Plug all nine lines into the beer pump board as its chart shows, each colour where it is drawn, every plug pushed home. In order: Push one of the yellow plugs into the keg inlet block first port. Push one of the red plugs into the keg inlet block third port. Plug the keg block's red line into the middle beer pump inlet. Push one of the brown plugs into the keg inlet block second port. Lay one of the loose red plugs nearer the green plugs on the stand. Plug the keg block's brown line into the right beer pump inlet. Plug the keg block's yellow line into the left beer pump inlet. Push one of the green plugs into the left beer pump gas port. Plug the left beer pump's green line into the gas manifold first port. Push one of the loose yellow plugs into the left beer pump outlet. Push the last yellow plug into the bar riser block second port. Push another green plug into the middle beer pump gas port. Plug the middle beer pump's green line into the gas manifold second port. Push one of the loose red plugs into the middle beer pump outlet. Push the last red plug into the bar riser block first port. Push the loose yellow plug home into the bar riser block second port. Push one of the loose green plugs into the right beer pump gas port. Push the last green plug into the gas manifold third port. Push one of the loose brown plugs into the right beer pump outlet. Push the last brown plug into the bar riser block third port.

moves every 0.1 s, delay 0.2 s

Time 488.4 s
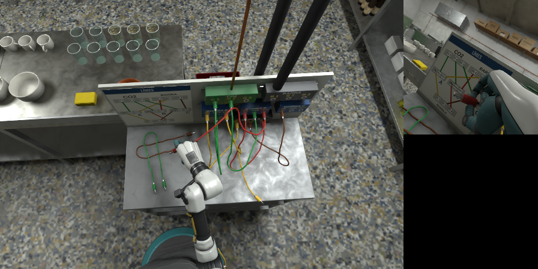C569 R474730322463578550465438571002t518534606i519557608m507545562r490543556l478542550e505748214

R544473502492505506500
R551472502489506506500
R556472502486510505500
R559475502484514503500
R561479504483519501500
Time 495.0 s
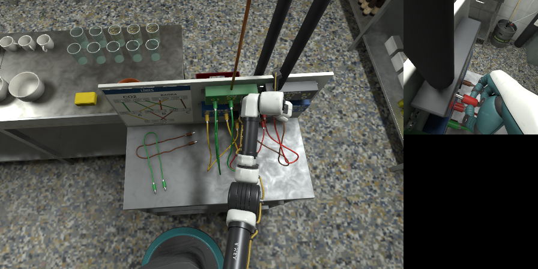C569 R567722361476590536597526499002t517534606i518557608m507545562r490543556l478542550e530698270

hold
R499496499502500500500
R500495499505501500500
R500493499507501500500
R500492499506501500500
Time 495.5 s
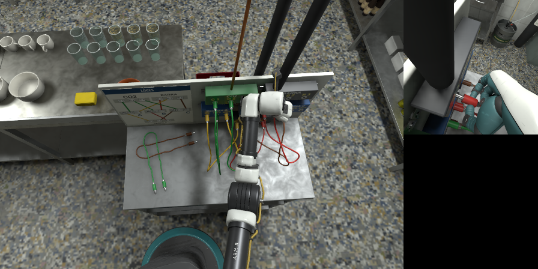C569 R567722361476590537597526499002t517534606i518557608m507545562r490543556l478542550e530699269

R499493499504501500500
hold
hold
hold
hold
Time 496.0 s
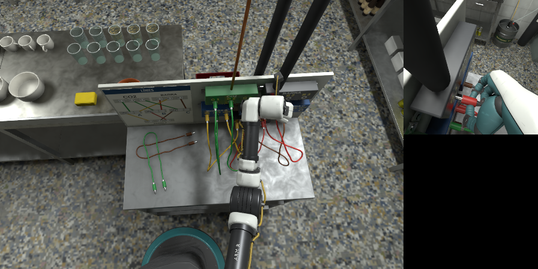C569 R567721361477587543597526499002t517534606i518557608m507545562r490543556l478542550e532702268

hold
hold
R499495500
R499495501
R499495503
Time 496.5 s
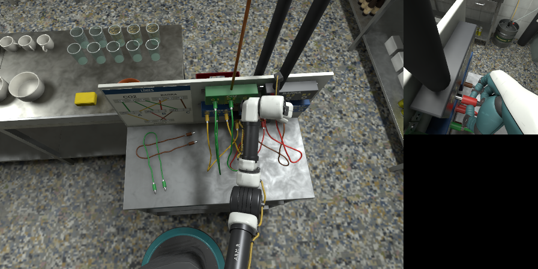C569 R567721361477587543597526499002t517534606i518557608m507545562r490543556l478542550e532702268

R498495505
R497494507501502500500
R496494509500503500500
R496495510500504499500i505477483
R495493511500503499500
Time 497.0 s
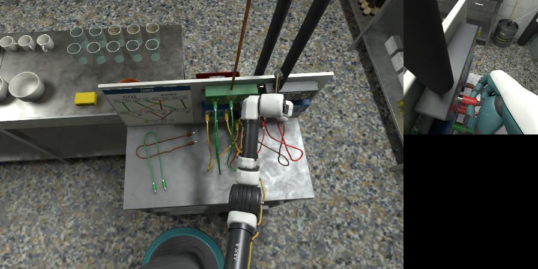C569 R567721363478587543596526496002t516535606i518557608m507545562r490543556l478542550e530698270

R495494513500503500500
R494494514
R495494514501501500500
hold
R497495503502498499500
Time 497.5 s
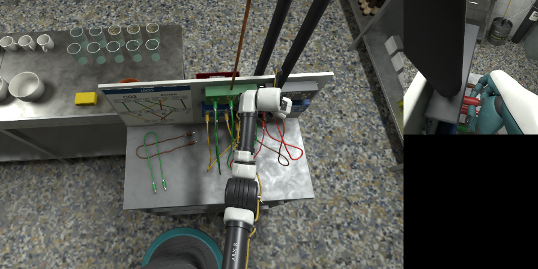C569 R567720366480588542596526491000t513536605i518557609m507545562r490543556l478542550e526691273

R498495498503496499500
R498495496502496500500
R498495497501497500500
hold
hold
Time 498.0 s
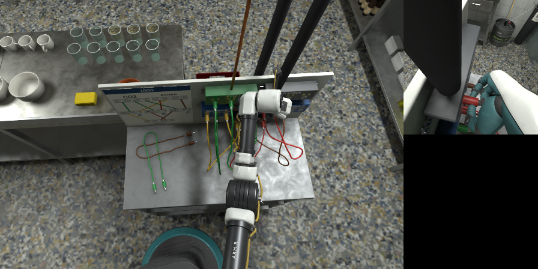C569 R567720365479588544596526494001t515536605i519557609m507545562r490543556l478542550e528696271

hold
hold
R498495498
hold
hold
Rt505519489i505478485m500500501r500500501l500500501
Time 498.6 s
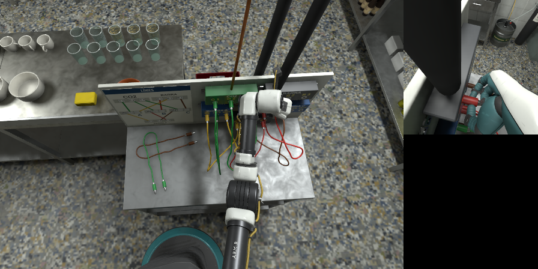C569 R567720365479588543597526495001t515535605i519557609m507545562r490543556l478542550e528697271

Rt504509495i502490492m500499505r500499502l501498503
Rt503497500i500504497m500501507r500498505l501497505
Rt502492502i499509498m500499509r500498509l501498507
Rt502491503i499508499m499499508r500498508
Rt500494501i499506500m499499506r500499506l500500503
Rt500499499i500502500m500500504r500500503l500500502
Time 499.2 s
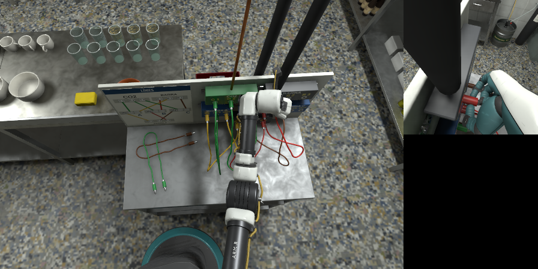C569 R567719365479587544597526495009t517530606i518565607m507544571r490541563l479539557e528696271

Ri500499500m500500504r500500501
R502493495r500500499
R505482488r500500499
R511468477501501500500m500501501
R516458465502502501500m500500499
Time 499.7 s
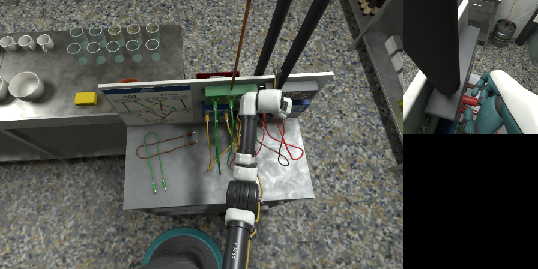C569 R567718364479587544597526495013t517527606i517567608m506543577r490540566l478539560e530697270

R515458457503498501500m500500498
R509466453503491499500
R500477457502482497500
R490485465499474494500m500500499
R483491475496468491500
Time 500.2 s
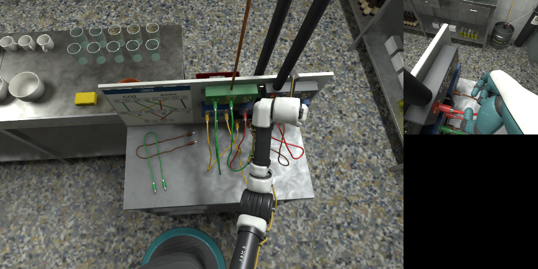C569 R573702347477586546597525502013t517527606i517567608m506543575r490540566l478539560e547705259

R479496482495465490500
R479498486495465490500
R480499488495466489500
R480500488495466489500
R479501488495466489500
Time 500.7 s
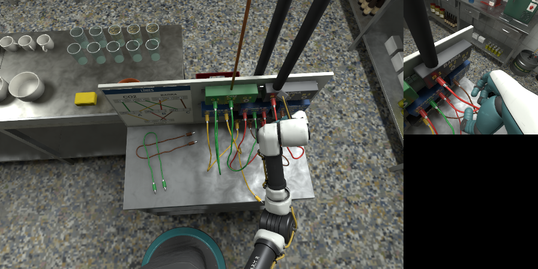C569 R565700336471592527585512551013t517527606i517567608m506543574r490540566l478539560e559707249

R478503487495466489500
R478504487496467489500
R478505486496466489500
R478506486497466489500
R477508485497466489500
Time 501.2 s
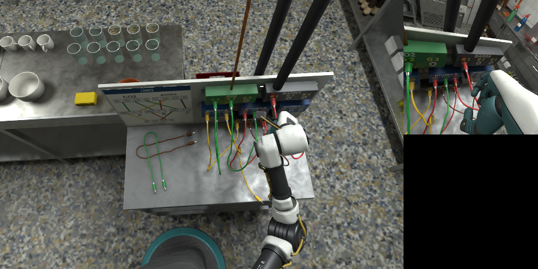C569 R556702329481598505546505588013t517527606i517567608m506543574r490540566l478539560e565706244

R477510483497466489500
R476510482496466489500
R476511481496466490500
R475514479496465491500
R475516477496465491500
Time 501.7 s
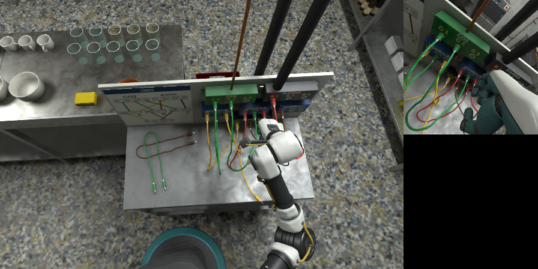C569 R546707321501600494492506599013t517527606i517567608m506543574r490540566l478539560e568707239

R476518474496466491500
R475520472495466492500
R475522469495466493500
R476525466494465493500
R480528463493465492500
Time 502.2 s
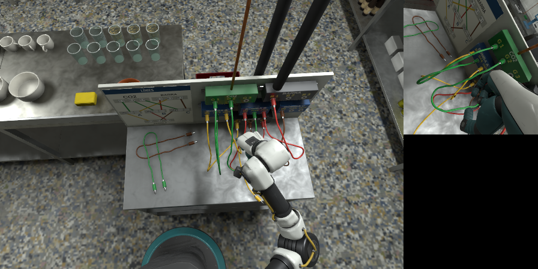C569 R536716309521598493440518578013t517527606i517567608m506543574r490540566l478539560e571708234

R484530462492466492500
R487532461492466493500
R492533461492466493500
R497535460492466493500
R502537460492466493500
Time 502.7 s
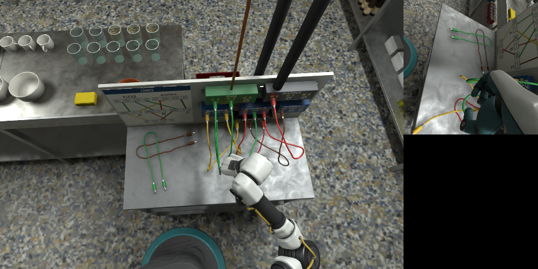C569 R528733289537593500410536524013t517527606i517567608m506543574r490540566l478539560e572713226

R506538460491466493500
R510537461491468494500
R512534464491470495500
R514531468492473495500
R513526472493476496500
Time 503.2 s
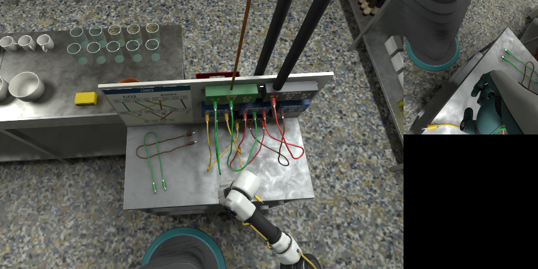C569 R532750272544589509414545474013t517527606i517567608m506543574r490540566l478539560e574716214

R512521476494480497500
R510515482495485498500
R505508491497492499500
hold
hold
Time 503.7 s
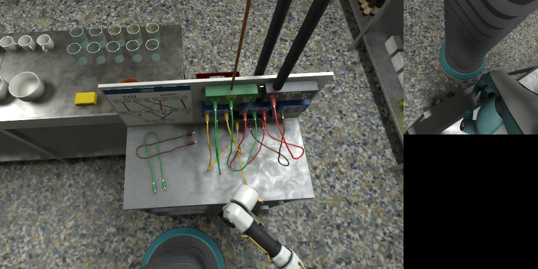C569 R538761260544588516431545442013t517527606i517567608m506543574r490540566l478539560e576716206

hold
hold
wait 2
R497500501
hold
hold
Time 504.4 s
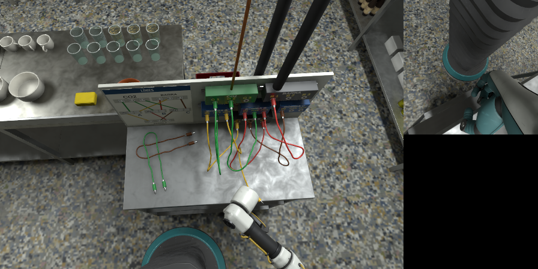C569 R539761260544588516432544442013t517527606i517567608m506543574r490540566l478539560e575717206

hold
B500499503
B498494513
B495486529
B493478546
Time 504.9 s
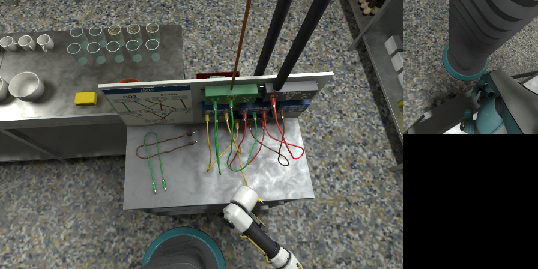C569 R538761261544588516432544441013t517527606i517567608m506543574r490540566l478539560e575718207

B492472559
B492469566
B491468569
B492470565
B492473558
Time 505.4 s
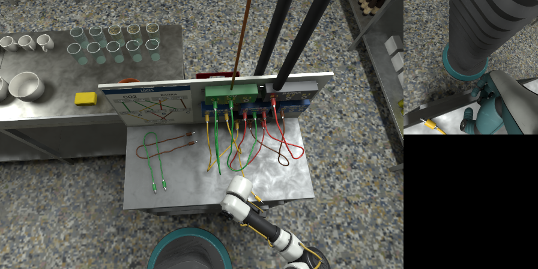C569 R536762273540588524445544429013t517527606i517567608m506543574r490540566l478539560e582718229

B494479545
B496486530
hold
hold
hold
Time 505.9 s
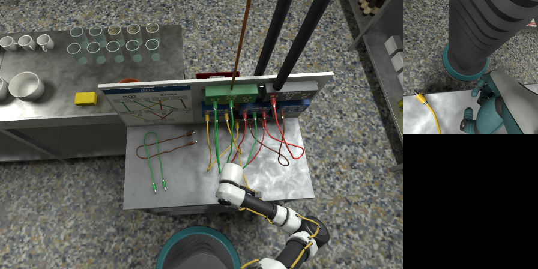C569 R531761283535588530457544421013t517527606i517567608m506543574r490540566l478539560e584719245

hold
hold
R499501499499499501500
R494506489496497504500
R489513477491494508500
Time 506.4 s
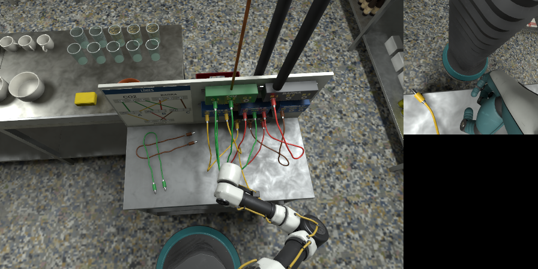C569 R530761283536588530457544421013t517527606i517567608m506543574r490540566l478539560e584718245

R487521464486493512500
R489527455482494513500
R495532450479498512500
R502535447476502510500
R511535448475508507500
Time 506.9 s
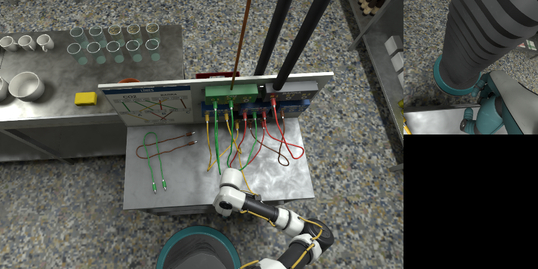C569 R526773265517598510459516410013t517527606i517567608m506543574r490540566l478539560e588718238

R518535448475512504500
R526533452476516499500
R533531454476518495500
R541528458477521491500
R547525463479522488500
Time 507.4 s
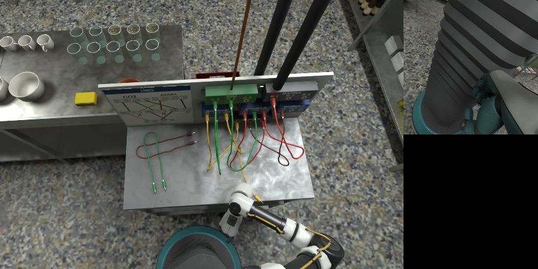C569 R534788241510595472444482419013t517527606i517567608m506543574r490540566l478539560e594715227

R553519478482521484500
R555511495486519483500
R544499524493513486500
R528488547501506491500
R511480562507499496500
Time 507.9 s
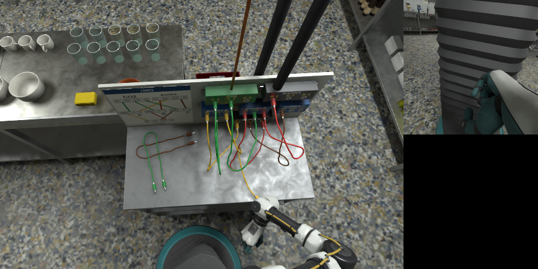C569 R561797231515578440415479452013t517527606i517567608m506543574r490540566l478539560e599707229

R501476564509495498500
R494473563511493500500
R491472561512491501500
R489472557512490502500
R488474554512490502500
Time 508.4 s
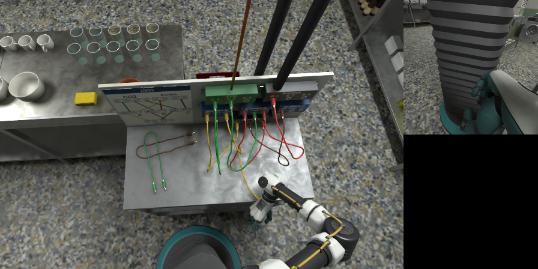C569 R563788258520585451417489446013t517527606i517567608m506543574r490540566l478539560e597698246

R488479548512491501500
R488487542511492501500
R487500529507494500500
R487511516504496500500
R491511505
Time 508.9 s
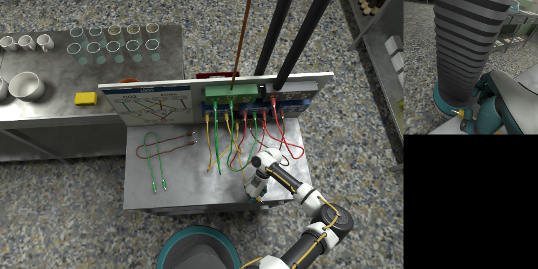C569 R558779283524593472426498433013t517527606i517567608m506543574r490540566l478539560e591703251

R496505501
hold
hold
R499498499
R501502498
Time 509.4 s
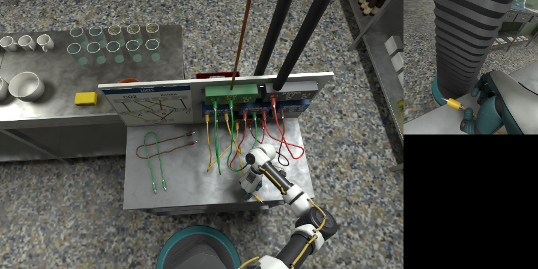C569 R555783286524593474428500431013t517527606i517567608m506543574r490540566l478539560e587711250

R504508495500499500500
R506514492
R507516492500499499500
R507516492
R507514492
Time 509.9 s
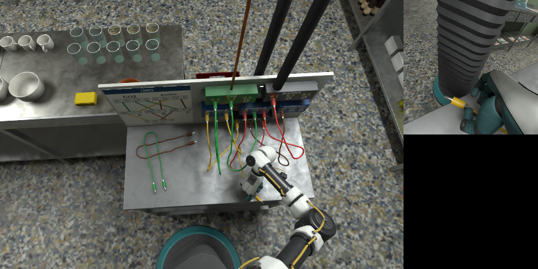C569 R558788284525593474429500430013t517527606i517567608m506543574r490540566l478539560e587713248

R505511493
R503507495
R501503497
Rt500500501
hold
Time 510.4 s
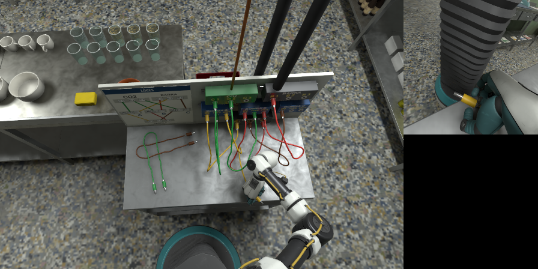C569 R560793281525593474429500430012t517528606i517566607m506543574r490540566l478539560e586716246

Rt500504501i500496501
hold
Rt500504500i501495500
Ri501495500
Rt500502500i501495500
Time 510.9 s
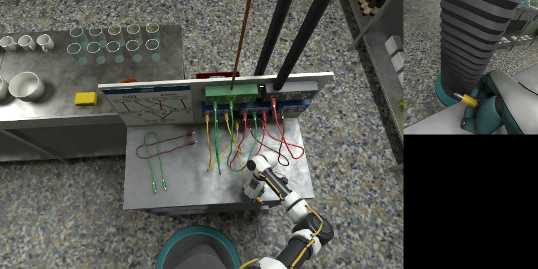C569 R560793281525593475429500430007t518531606i518563608m506543574r490540566l478539560e586715246

Rt500502501i500498501
Rt500506498i501494497m500500499r500500499l501500499
Rt501514492i502486491m500500497r500500497l501500497
Rt502521487i504480486m500500497
Rt502519489m500500497r500500497l501500497
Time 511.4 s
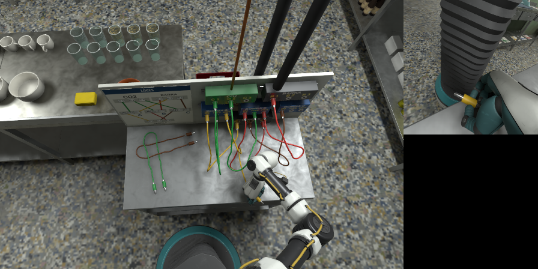C569 R560793281525593474429500430002t518534605i522559607m506543573r490540565l479539558e586716246

Rt503520490i498480488m500500497r500500497
Ri503480487m500500497r500500497l500500498
Rt504520489m500500497r500500497l500500498
R499500500m500500497r500500497l500500498
hold
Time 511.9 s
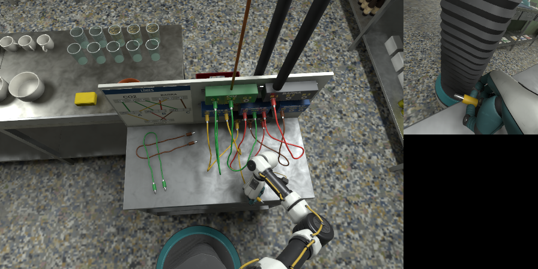C569 R560793281525593474429500430001t517535605i518558607m506543568r490540560l479539555e586715246

Rm500500497r500501498l500501498
hold
hold
R502484498502500496500m500501499r499501499l500501499
R503471493503499490500
